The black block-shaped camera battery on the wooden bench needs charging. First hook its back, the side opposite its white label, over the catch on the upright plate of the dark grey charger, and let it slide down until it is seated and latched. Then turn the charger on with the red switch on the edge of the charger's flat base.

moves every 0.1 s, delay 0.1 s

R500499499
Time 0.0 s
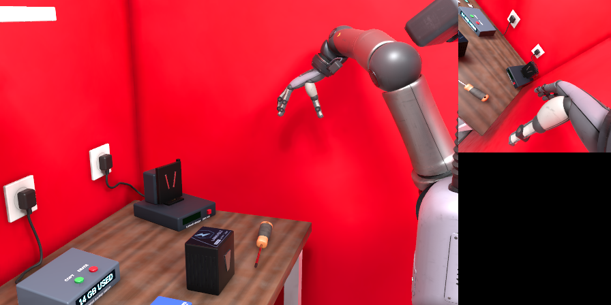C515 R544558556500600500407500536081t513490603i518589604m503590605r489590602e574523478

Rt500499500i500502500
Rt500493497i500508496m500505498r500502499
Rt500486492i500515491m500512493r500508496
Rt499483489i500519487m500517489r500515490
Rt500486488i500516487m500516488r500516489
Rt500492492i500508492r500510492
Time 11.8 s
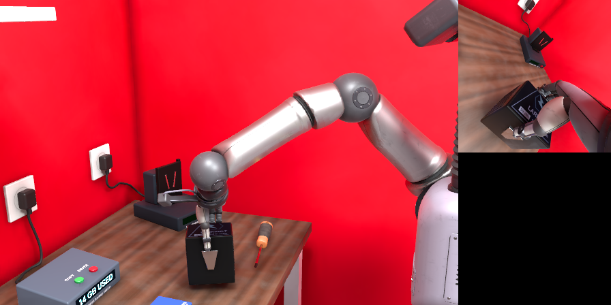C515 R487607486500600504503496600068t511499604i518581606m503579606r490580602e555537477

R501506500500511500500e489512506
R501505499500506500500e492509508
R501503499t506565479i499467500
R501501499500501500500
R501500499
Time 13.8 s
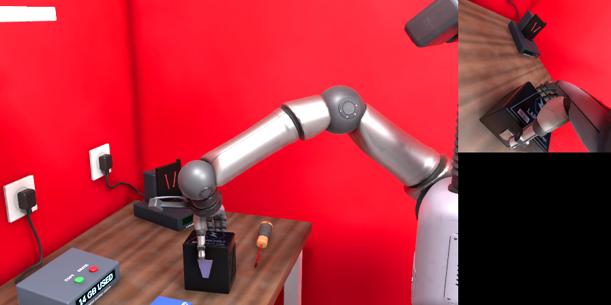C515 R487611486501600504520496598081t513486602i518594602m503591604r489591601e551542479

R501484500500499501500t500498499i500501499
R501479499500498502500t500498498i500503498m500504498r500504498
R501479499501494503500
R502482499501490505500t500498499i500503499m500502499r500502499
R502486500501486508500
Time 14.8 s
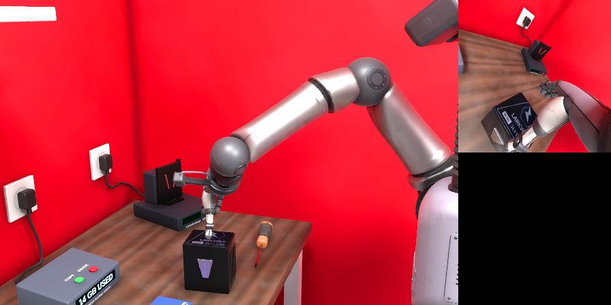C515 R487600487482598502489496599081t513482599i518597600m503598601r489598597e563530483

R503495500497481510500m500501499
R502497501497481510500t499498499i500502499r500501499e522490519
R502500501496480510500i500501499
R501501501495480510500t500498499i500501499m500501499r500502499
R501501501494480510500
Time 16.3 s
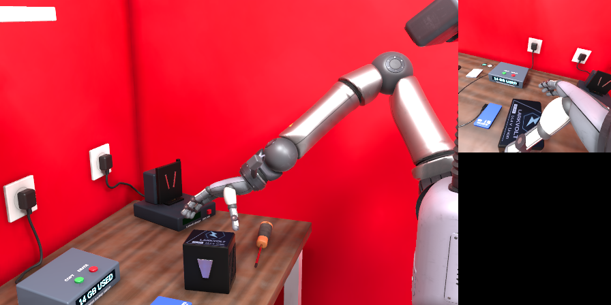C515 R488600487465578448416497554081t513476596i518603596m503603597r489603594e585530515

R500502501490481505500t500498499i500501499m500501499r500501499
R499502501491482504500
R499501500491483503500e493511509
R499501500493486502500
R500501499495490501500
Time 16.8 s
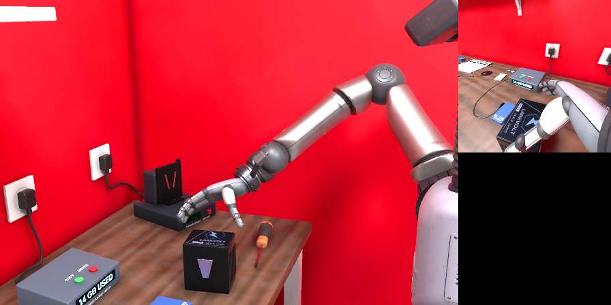C515 R488600487477567429404497529081t513474595i518604595m503604596r489605593e585537524

hold
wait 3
R500499499
R500500499
R501502499
R501506498500501500500t500502501i500499501r500498501
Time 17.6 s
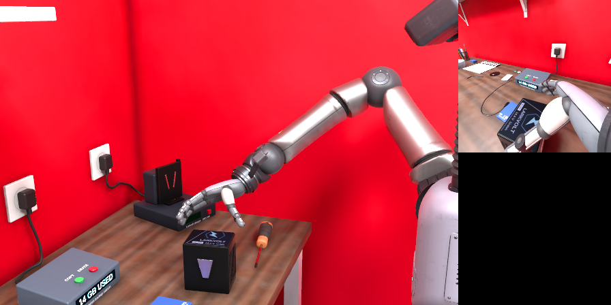C515 R488601487481565426403497523081t513474595i518604595m503604596r489605593e583538525

R502512498500502500500t500508504i499495503m500497501
R501517498500503500500t500503502i500496503m500497503r500496502
R501519498t500507503i500494502m500498501r500497502
R501518498t501523508i500486505m500493502r500497502
R501514498t500500501i500500501m500498502
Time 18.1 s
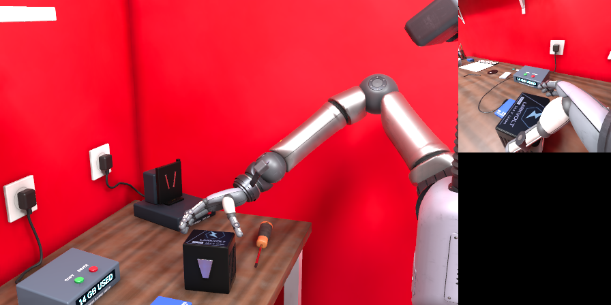C515 R488606487479564426403497525081t513480598i518599598m503602598r489601595e583544530

R500509498t500508503i500495502m500496502r500497502
R499506499500501500500t499524504i499486504m500492502r500496503
Rt499523504i499486503m500493501
Rt497513503i499489504m500495502r500494504
R500502500500500500500t497514502i499485504m500494502
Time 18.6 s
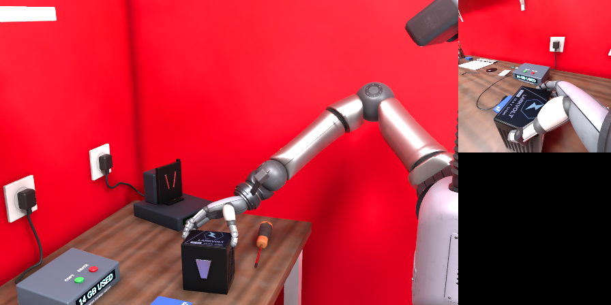C515 R489610486478564427404497526081t516492603i519594600m503595600r489597598e582548533

Rt498536501i498473506m501487503r501493502
Rt501557492i498462503m500482502r501489503
Rt501558492i498462503
Rt500561489i498459503m500480503r500492502
Rm500480502r500491502
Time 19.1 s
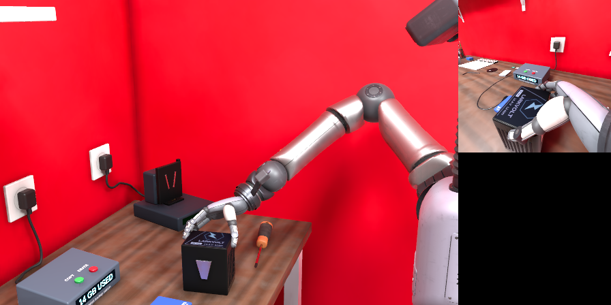C515 R489610486478564427403497526081t517492603i519593601m503593602r490593601e583548533

Ri497459502
hold
hold
R499500501
R499496502t498560488i498458502m501480502r502491502
R500487503499503499500
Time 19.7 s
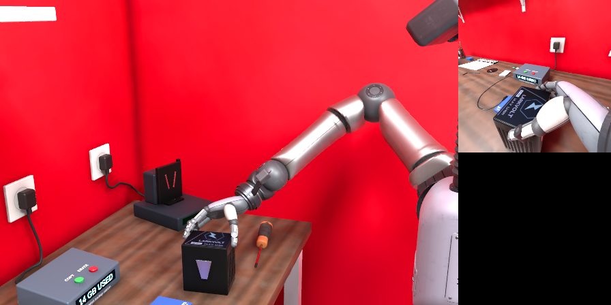C515 R489610486478564427403497526081t516492604i519593601m503593602r489593600e583548533

R502476505499506500500
R505465509498511501500
R507461513498515501500m502477501
R505465520498519501500
R501474526499521501500t506558488i497456502e524502508
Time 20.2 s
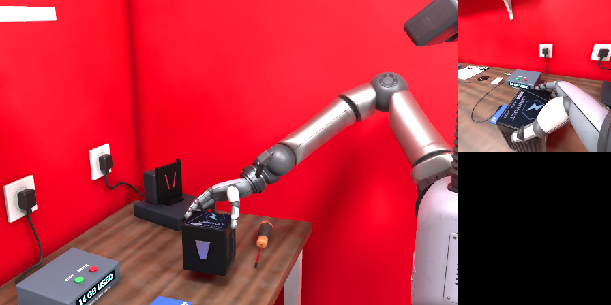C515 R490599491468563429408498540081t510494604i519594601m502595602r489595599e589542531

R497484530499522501500e518513514
R494491532500522501500e511517515
R492494532500522500500
R492495532500523500500
R492495532500523500500t506558488r502488503
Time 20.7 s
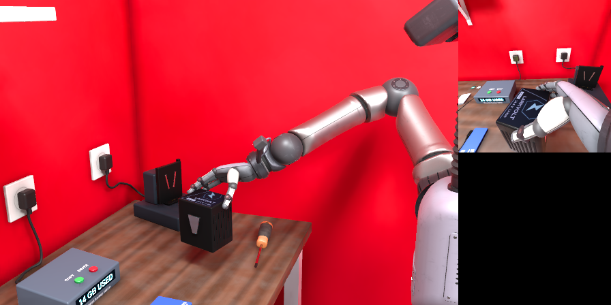C515 R487593505445562443427498568081t511494604i518594601m502595602r489595599e597546535

R492495533500523501500
R492495533501523501500
R492495532501523500500
R491495531501523500500t506558488i498455502
R491495531500523500500
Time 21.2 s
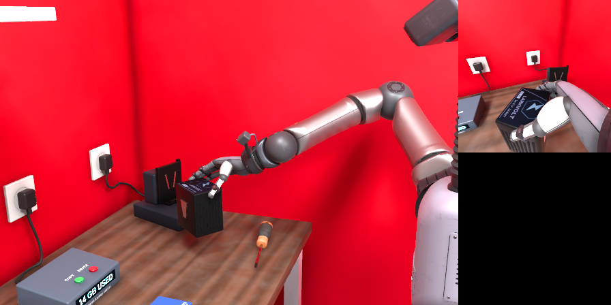C515 R483592521429562466455498589081t513494604i518594601m502595602r489595599e595548536

R491495532500523501500
R492495532500523500500
R491494532501523500500
R491494531501523500500
R491494531501523501500
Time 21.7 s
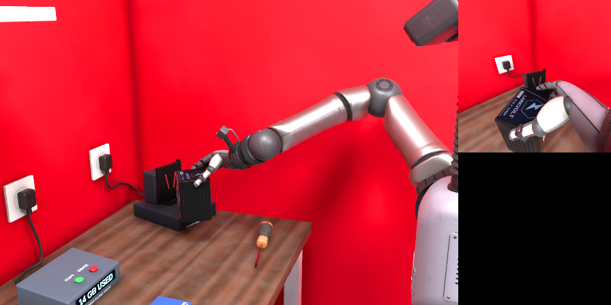C515 R479591537422562493490498599081t515494604i518594601m502594602r489595599e587545533

R491494531500523501500
R491494531500523500500t502557489i498454502m503478501
R490494531501523500500
R490495531501523500500
R490495531501523500500
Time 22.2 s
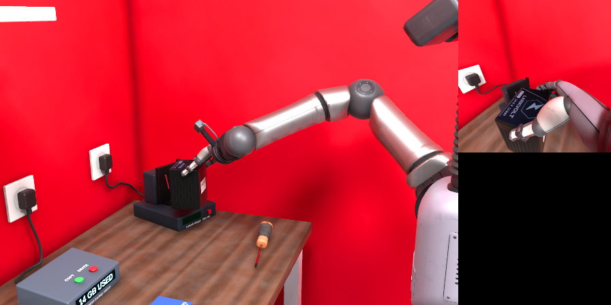C515 R474590553424562521525498597081t514494604i517594601m502595602r489595599e575545527

R490495529501523500500
R490496526501522500500
R491497522501521501500t502557489m504478501r502487504
R491498518501520501500
R494498513501516501500
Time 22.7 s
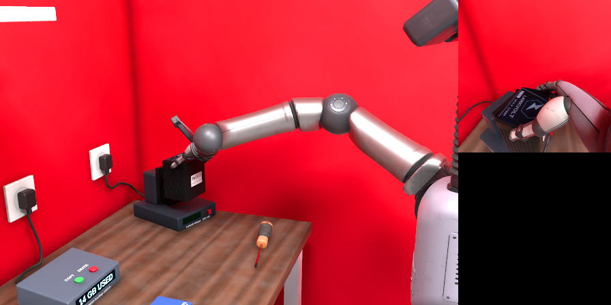C515 R470590567436562545556497583081t514494604i517594601m502594602r488595600e560552519

R496498507500511501500
R499497503500506501500i498453502r502486504
hold
hold
R501496498501500500500
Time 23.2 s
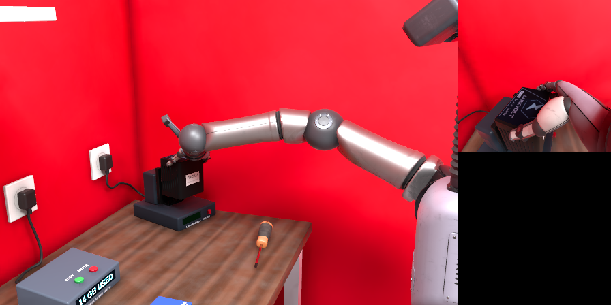C515 R468590571442562553567498574081t514494604i517595601m502594602r488594600e551559514

Rt501556489r502485504
hold
hold
R501498498
R500499499501499500500
R498501499501499499500
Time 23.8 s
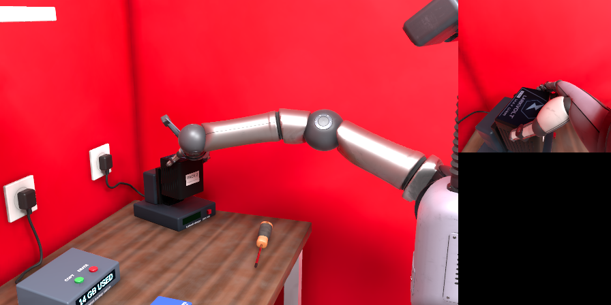C515 R468590571443562554567498574081t514494604i517594601m502594602r488595600e551559514

R498503499
R498506498
R500507498
R501506498t500556489i499452501m504478501r503484504
R502503498
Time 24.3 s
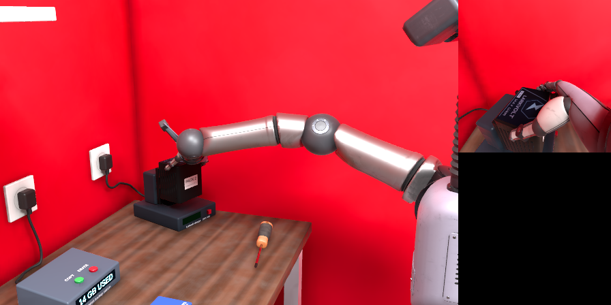C515 R467594571443562553566496575081t514494604i517594601m502594602r488595600e550562513

hold
hold
R501497498
hold
hold
R501497498
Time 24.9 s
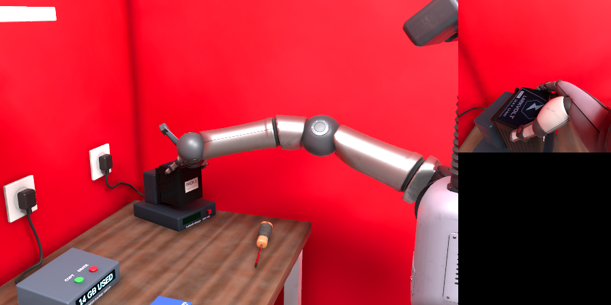C515 R467595571443562554566496575081t513494604i518594601m502595602r489595600e549562513

hold
R501499498
R501500498
R501502498
R501502498
R501501498t502555490i498451501r502483504
R501500498
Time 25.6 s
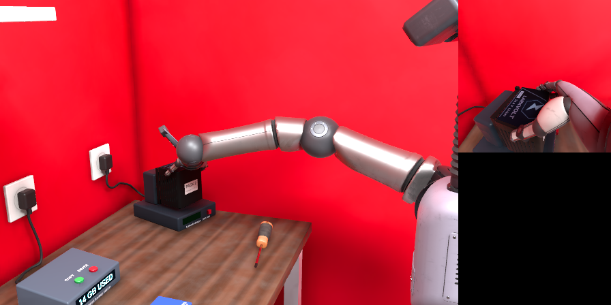C515 R467597571443562554566496575081t513494604i518594601m502595602r489595600e549563513

R501500498
hold
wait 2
R500501499
R500502500
R499505500
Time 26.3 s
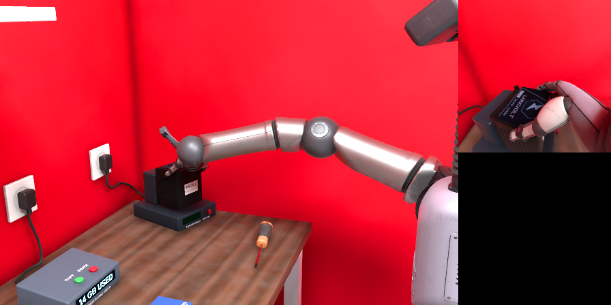C515 R467597571443562554566496575081t514494604i517594601m502594602r488595600e549563513

R498509501
R497513502
R495516503
R494519504
R493522505t502560487i499459504m501478502r501488503
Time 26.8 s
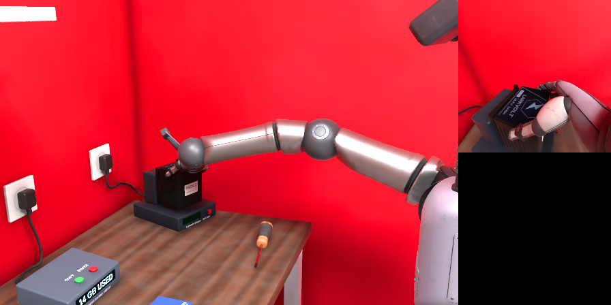C515 R467598570442561554566496575081t516494604i518595601m503594602r489594600e548565513

R492523506
R492524506
R492523506
R493521506498500498500t499559487i497458504r499489503
R495515504
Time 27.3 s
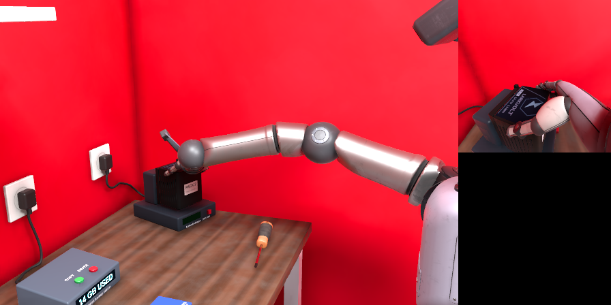C515 R467598570442560555566495575081t520495604i520596601m503595602r491595600e547567512

R496509503
R497502502
R498497501e503497503
R499494500
R500493500
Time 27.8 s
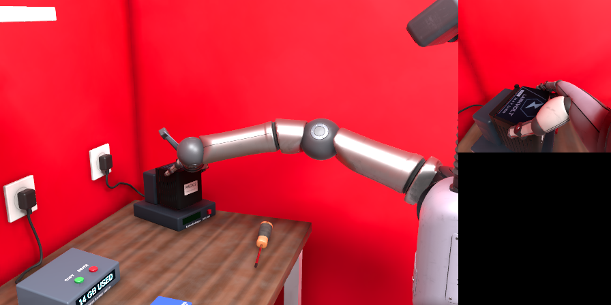C515 R467598571443563553566495575081t518495604i519596601m502595602r489595600e548564513

R501493499
R501493499
hold
Rt504559486r502489503
hold
R501494499
R501496499
R501500499t503547494i499469505m502483502r502492502
Rt501516501i500490503m501494501r501497501
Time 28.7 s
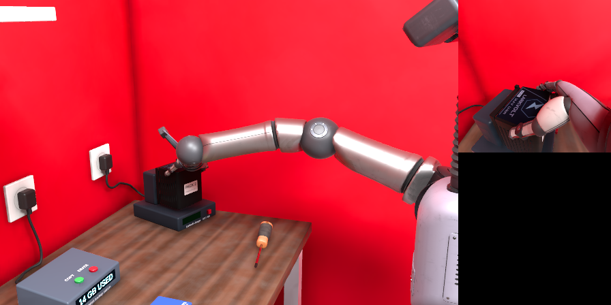C515 R467597571443563553566496575081t516495604i518596601m501595602r488595600e549564513

Rt500499500i500501500m500501500r500501500
Rt499498500i500502499m500502499r500502499
Rt499497500i500502498m500503498r500502498
Rt499498500i500503497m500504497r500504497
Rt498488495i499506496m501505496r501506496
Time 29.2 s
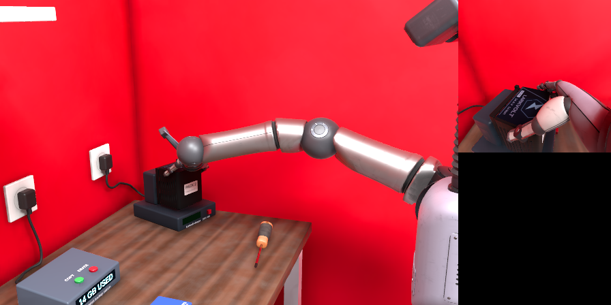C515 R467597571443562553566496575081t517491604i519598599m501598601r488598598e549564514

Rt496489493i499503498m502502498r501502498
Rt496491494i499499501m502498501r501498501
Rt498498498i500495503m501496503r501496502
Rt501501501i500495503
Rt502502501
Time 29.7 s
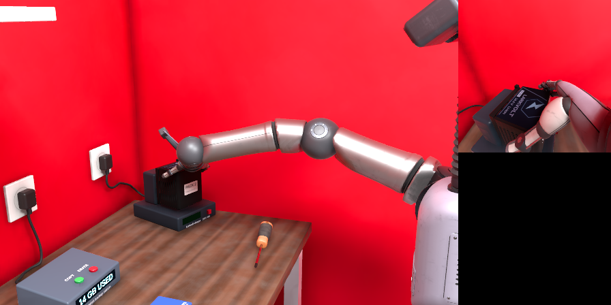C515 R467598571443562553566496575081t513479597i518600598m503600600r489599597e549564514

Rt500501500i500500499m500501499r500501500
R502496497t499500500i500501499
R505494495t499497499i500503498m500503498r500503498
R512491490499500499500t499497498
R520490484497500498500r500502498
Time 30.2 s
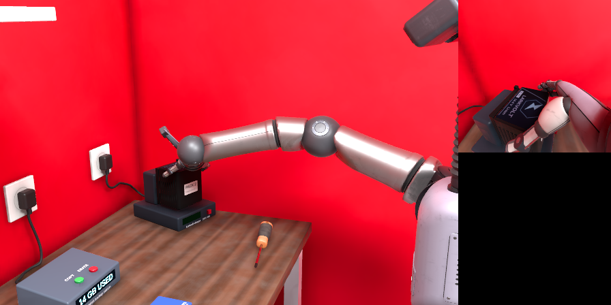C515 R468597570443562553566496575081t513479598i518600598m503600599r489600596e550563514

R530492477495500496500m501501499
R536499474493500494500t500499499
R536512478492499492500e526481517
R532525486491499491500e520494518
R525538496491499491500
